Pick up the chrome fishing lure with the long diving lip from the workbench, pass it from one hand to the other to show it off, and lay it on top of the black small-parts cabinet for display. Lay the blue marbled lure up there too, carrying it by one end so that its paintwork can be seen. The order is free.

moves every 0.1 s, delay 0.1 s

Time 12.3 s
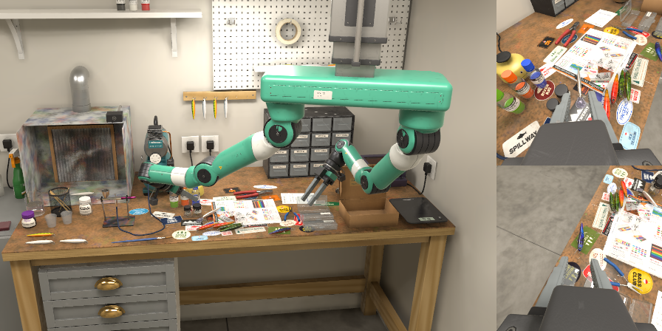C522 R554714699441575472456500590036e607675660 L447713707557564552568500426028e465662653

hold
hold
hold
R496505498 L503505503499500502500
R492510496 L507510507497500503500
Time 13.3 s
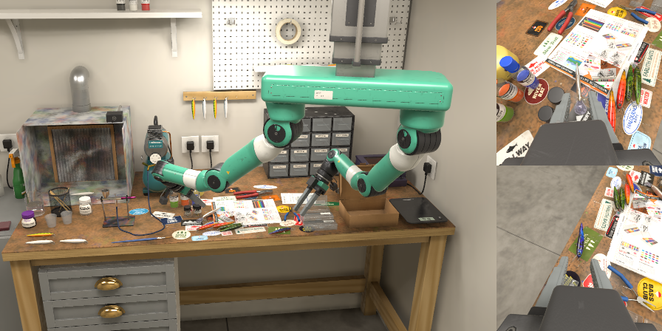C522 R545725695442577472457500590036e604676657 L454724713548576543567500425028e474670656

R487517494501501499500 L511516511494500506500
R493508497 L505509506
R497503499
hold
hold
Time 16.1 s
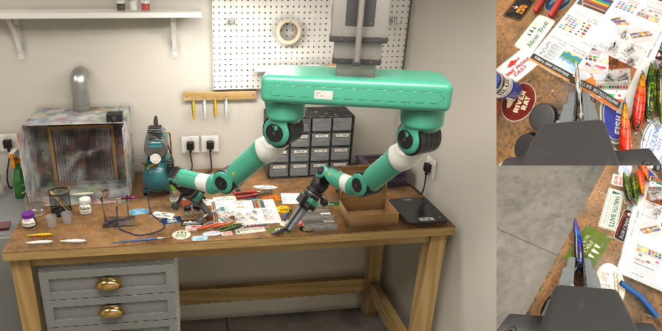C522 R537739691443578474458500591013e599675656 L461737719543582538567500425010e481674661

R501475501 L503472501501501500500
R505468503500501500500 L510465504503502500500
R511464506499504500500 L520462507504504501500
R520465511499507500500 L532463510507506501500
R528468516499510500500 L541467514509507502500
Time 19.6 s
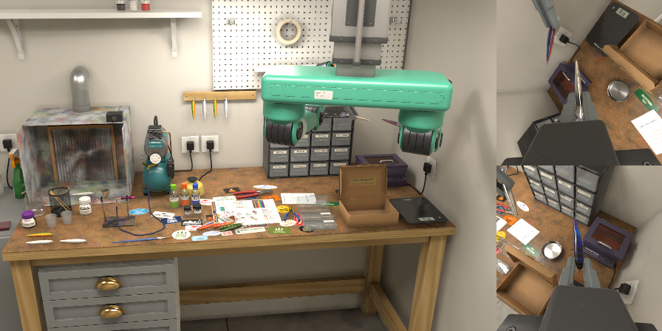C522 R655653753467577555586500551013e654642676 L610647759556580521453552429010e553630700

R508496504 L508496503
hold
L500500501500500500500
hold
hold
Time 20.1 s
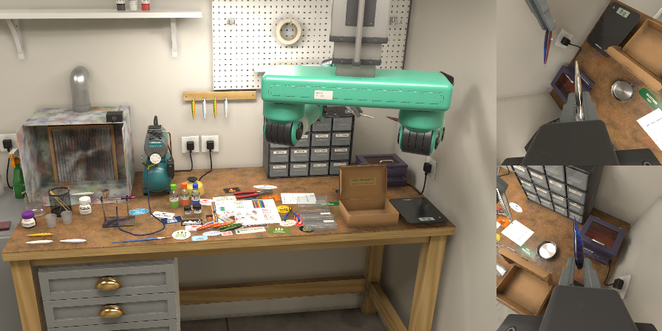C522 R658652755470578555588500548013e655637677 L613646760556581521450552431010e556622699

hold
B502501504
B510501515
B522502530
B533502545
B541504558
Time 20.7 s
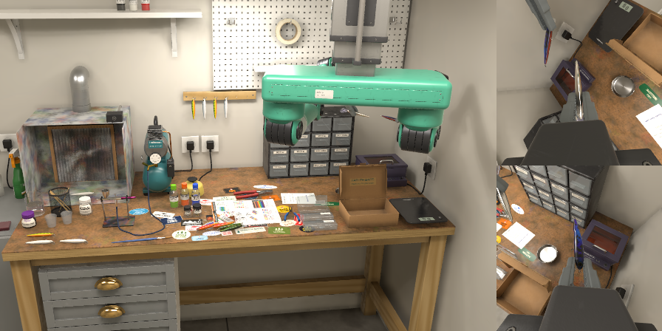C522 R652652762467578553585500552013e653637685 L608646766555581523453552429010e552622703

B546505566
B549506570
B549505570
B546505565
B540504557
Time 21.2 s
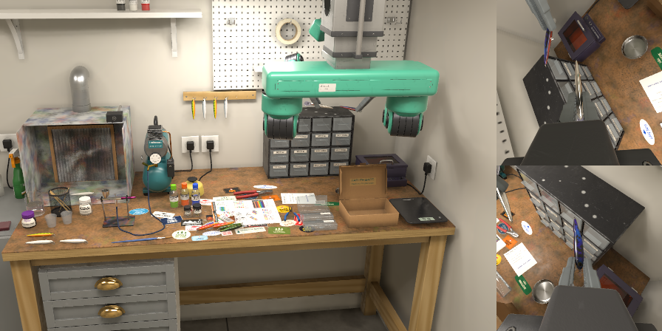C522 R616652803455578544570500571013e636637727 L572646796547580536472552419010e534622721

R500500499 B532503546
B522502532
B511501515
hold
hold
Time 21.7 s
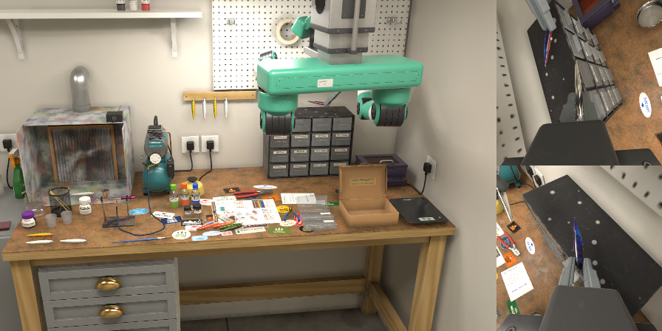C522 R589652823449578537559500581013e620637751 L546645809541580542484552416010e520622729

hold
hold
hold
R502503504500501500500
R504507508500502500500
R508513516500504500500
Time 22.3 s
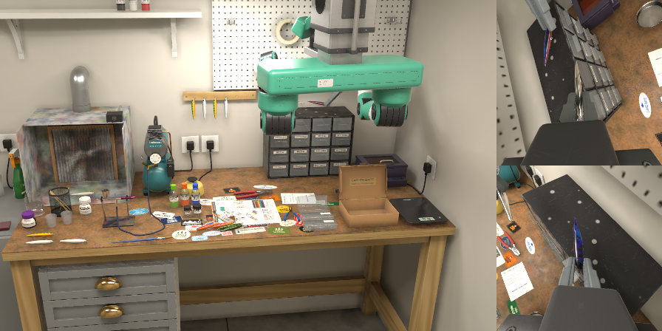C522 R590652823449578537559500581013e620637750 L547646809541581542484552416010e521622729

R511517522500505500500
R511520525500506500500
R509521523501506500500
R505518517
R501514511501503500500
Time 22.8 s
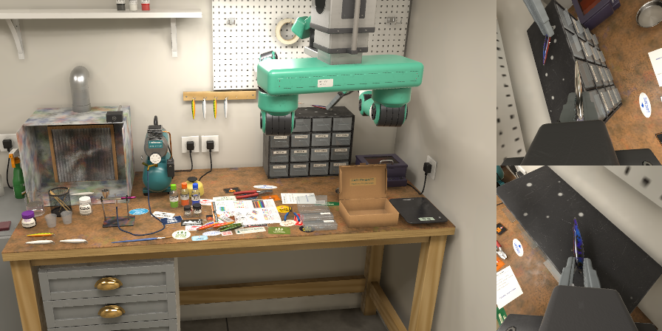C522 R594660832452578540565501576013e622633751 L547646809541581542484552416010e521622729

R499508507
R498505503
hold
hold
R500501500
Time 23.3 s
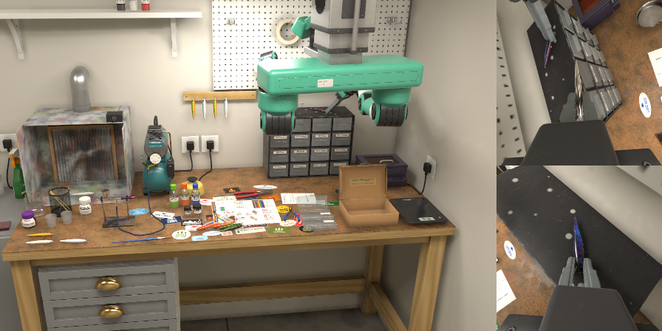C522 R595664835453578542567500574013e621632751 L547646809541581542484552416010e521622729

hold
R500501500500500500521
hold
hold
hold
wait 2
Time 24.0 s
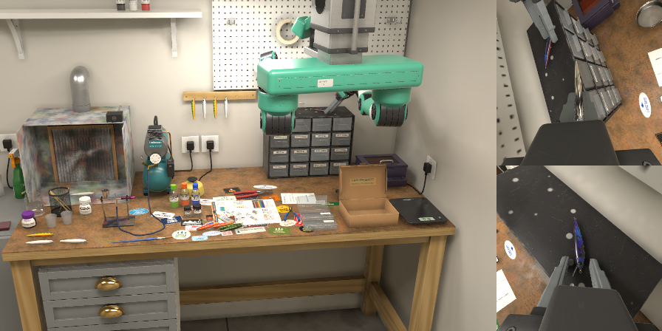C522 R594664835453578542567500574034e621632751 L547646809541581542484552416010e521622729

R501498500
R503495498
R506490495500499500500
R507485490501498499500
R504481486503496499500
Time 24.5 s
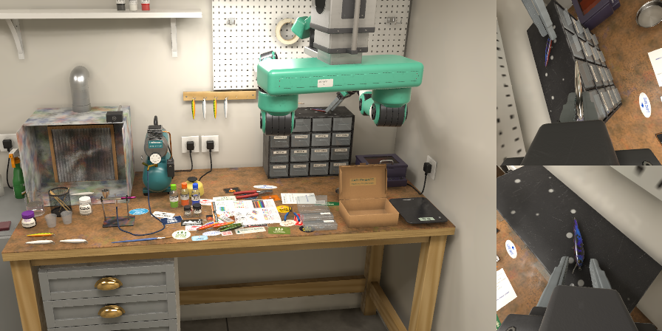C522 R596662834453578542566500575034e622633751 L547646809541581542484552416010e521622729

R498480482506494499500
R489482478509491499500
R479485476512487499500
R473488475513485498500
R470489475514484498500
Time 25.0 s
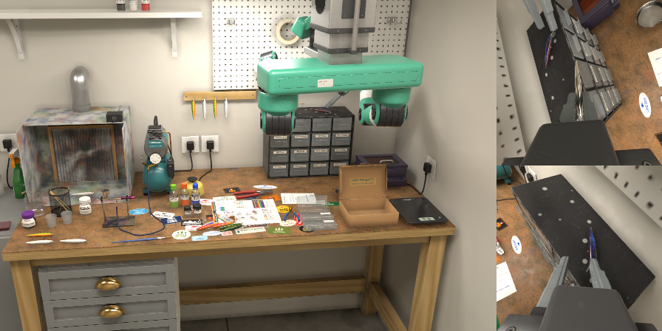C522 R592653824449573546555487582034e622642749 L547646809541581542484552416010e521621729

R469489475515484499500
R469489474515484499500
R470489474515484499500
R470489474514484498500
R471490476514485498500
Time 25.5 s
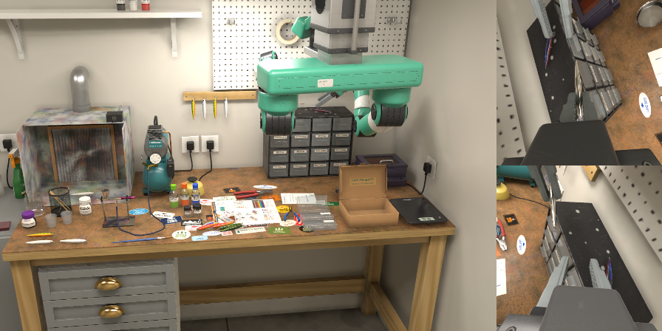C522 R577648813440563549533464587034e617653745 L547646809541581542484552416010e521621729

R473491478513487499500
R479492482510489499500
R486494488507492500500
R492496493504495500500
hold
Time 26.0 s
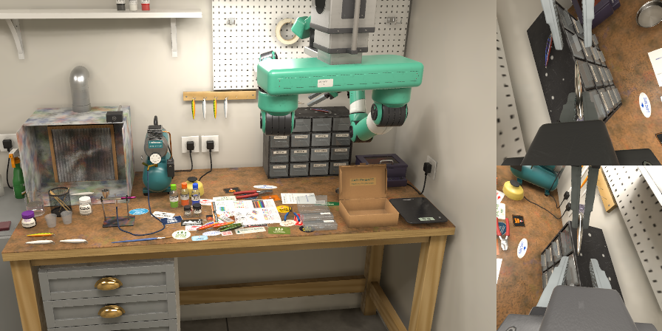C522 R567644805433557548516448584034e612658742 L547646809541581542484552416010e521622729

hold
hold
R498501501
R495501502
R490501502
R486501503
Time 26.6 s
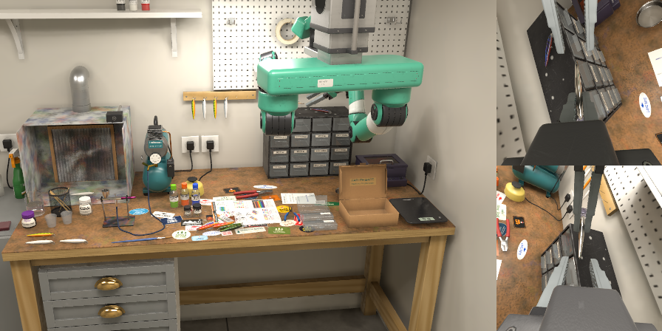C522 R565644804432556547515448584034e611658741 L547646809541581542484552416010e521622729

R482502504
R480503505
R481503505
R483502504
R487501503
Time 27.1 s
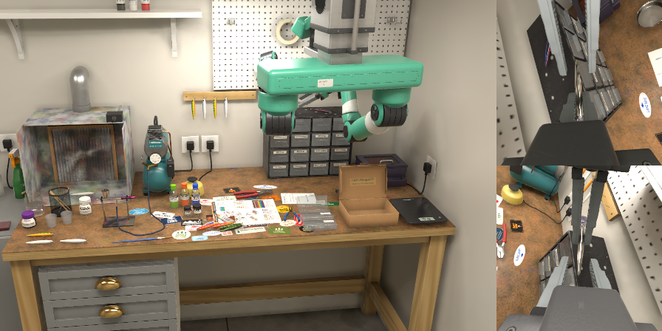C522 R557645807432556547515448584034e606657741 L547646809541581542484552416010e521622729

R492501502
R496500501
hold
hold
R500500500500500500466
hold
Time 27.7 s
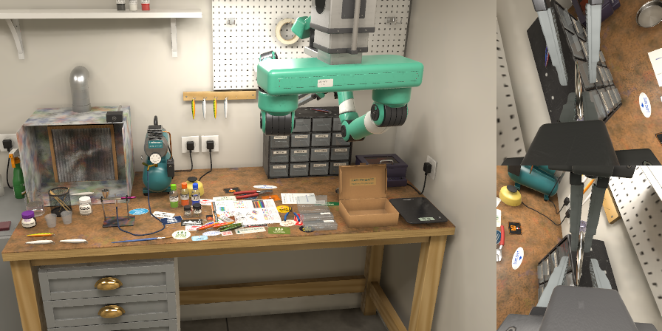C522 R553646808432556547515448584034e604656741 L547646809541581542484552416010e521622729

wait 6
L500500500500500500524
hold
hold
hold
hold
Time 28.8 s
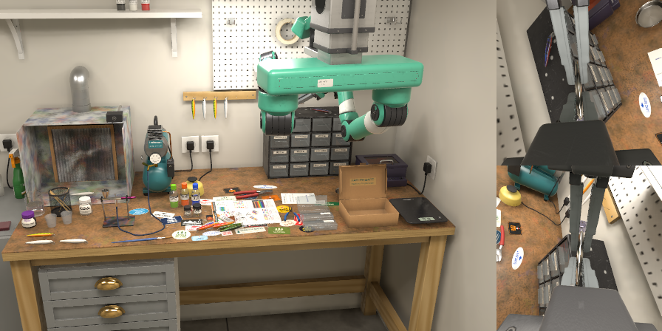C522 R553646808432556547516448584009e604656741 L547646809541581542484552416010e521622729

hold
hold
hold
L499498499
L498495497
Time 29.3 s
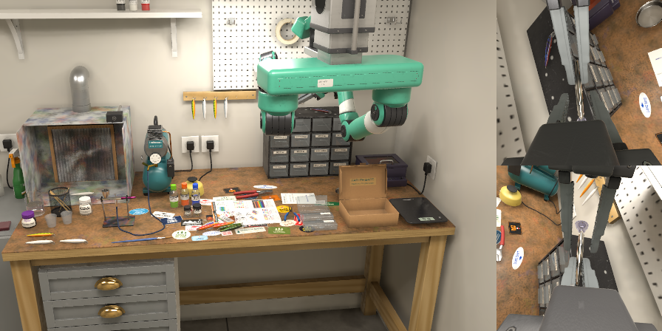C522 R553646808432556547515448584009e604656741 L547646809541581542484552416034e521622729

R501501501499501500500 L495490494
R503501503498502500500 L491484490501500499500
R505502506496505501500 L489482485503500497500
R508504511493508501500 L488484481505500495500
R511506514490510502500 L489490478508500492500
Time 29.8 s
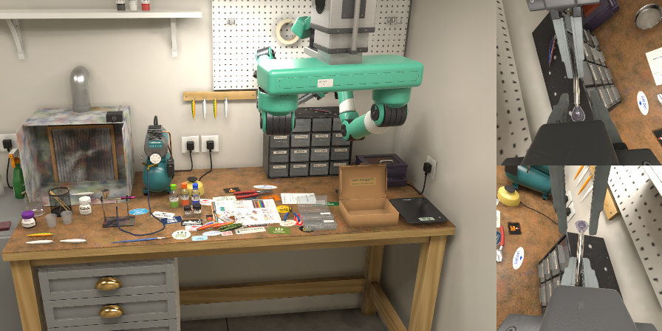C522 R555646809434557548519451585009e604656742 L543639804543578545486555418034e518624729

R514507517488512502500 L489496476510500490500
R516507519487514503500 L491501475512501488500
R517508520486515503500 L493503477511501489500
R516507520486515502500 L494503481509501491500
R516507519486515502500 L496502487506501493500
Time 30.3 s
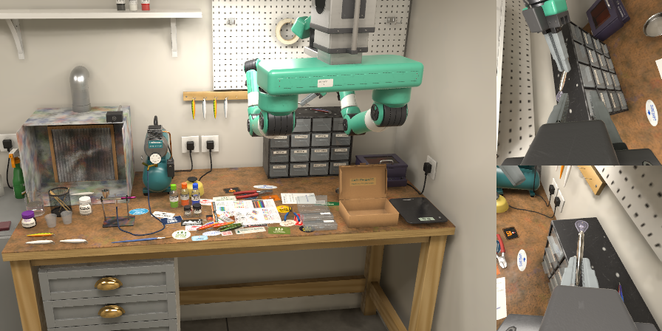C522 R562650817441565548539471587009e606651745 L538638793554562557496569428034e510645724

R516507519487515502500 L498501493504501495500
R516508519487514502500
R514509519487513502500 L500500499
R510512519488513502500
R505516518491511502500
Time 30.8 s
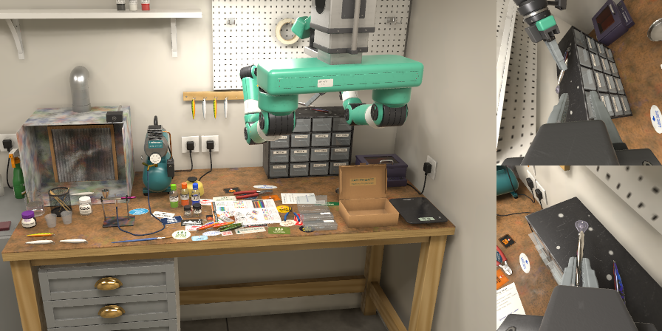C522 R569654826449573545560492580009e608642749 L538638791558556559500573432034e507652720

R499520517494508501500
R495520514497504501500
R493518510
R493513506
R495508503500500500500
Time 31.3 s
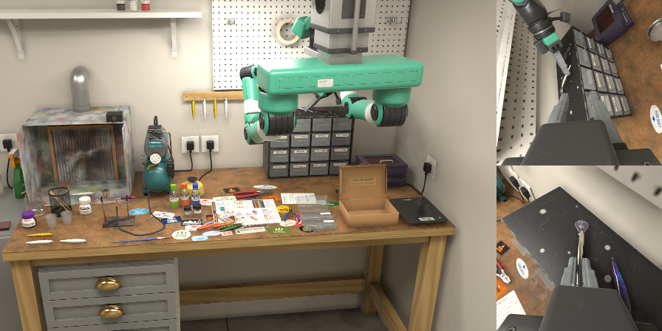C522 R569663833451576544567500574009e607636750 L538638791558556559499573432034e507652720

R497504502
hold
hold
hold
R500501500500500500527
hold
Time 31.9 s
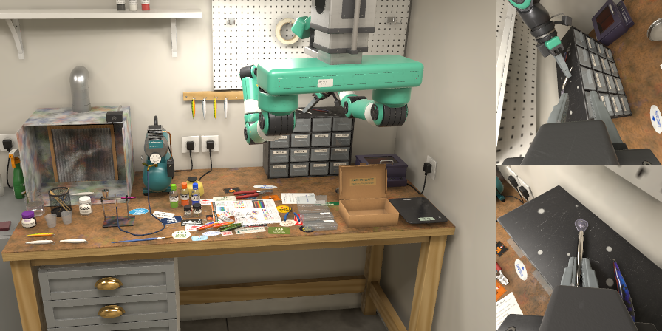C522 R568664834451575544567500574009e607635750 L538638791558556559499573432034e507652720

hold
hold
hold
hold
R501498499
R503495497
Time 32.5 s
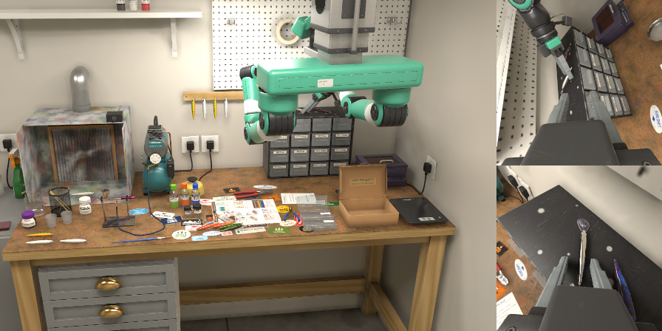C522 R568664834451575544567500574036e607635750 L538638791558556559499573432034e507652720

R506491494
R510486490
R513481483502500502500
R516478475504500504500
R518478467505500507500
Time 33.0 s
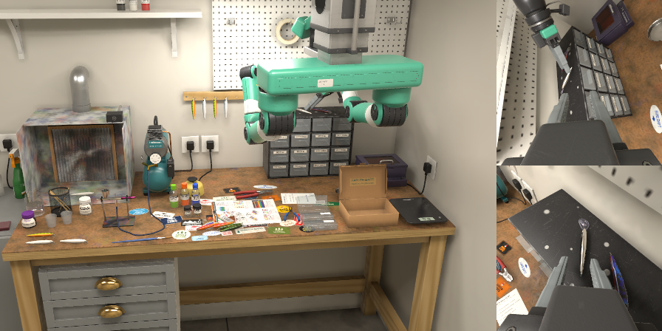C522 R572658829450574545567500574036e608639749 L538638791558556559499573432034e507652720

R518479461507499509500
R517481459508499510500
R515484460507499510500
R511487468505499508500
R508491478504499506500
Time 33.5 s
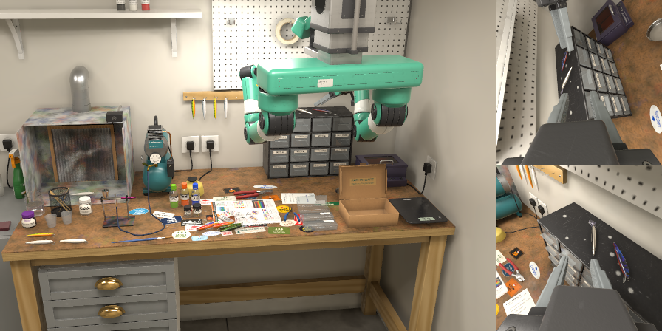C522 R579648811441560554567500574036e616657742 L538638791558556559499573431034e507652720

R504495487502499504500
R502498494501499502500
hold
hold
hold
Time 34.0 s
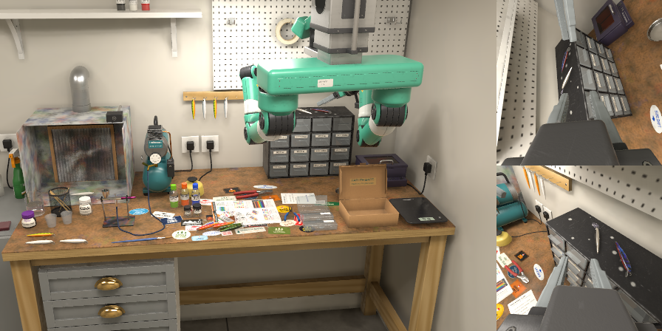C522 R581646806438556555567500574036e619662739 L538638791558556559499573432034e507652720

hold
hold
hold
hold
hold
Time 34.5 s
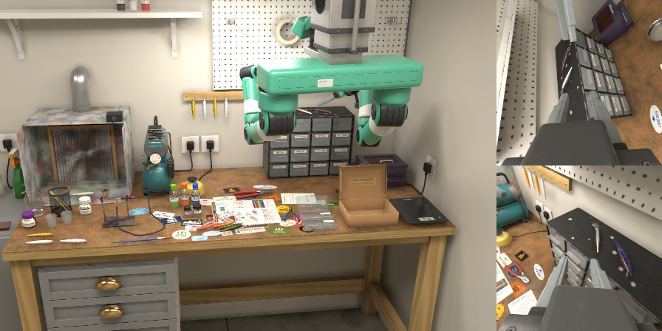C522 R581646806438556555567500575036e619661739 L538638791558556559499573432034e507652720

hold
hold
hold
hold
hold
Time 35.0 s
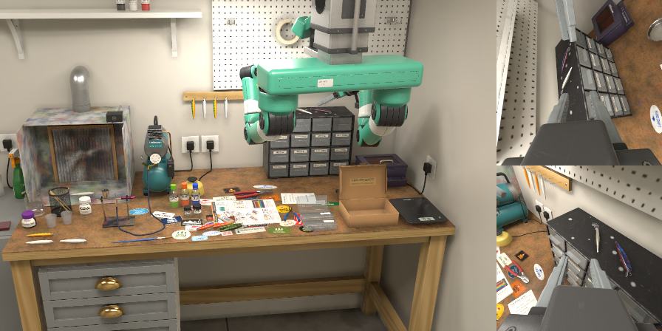C522 R581646806438556555567500575036e619661739 L538638791558556559499573432034e507652720

done
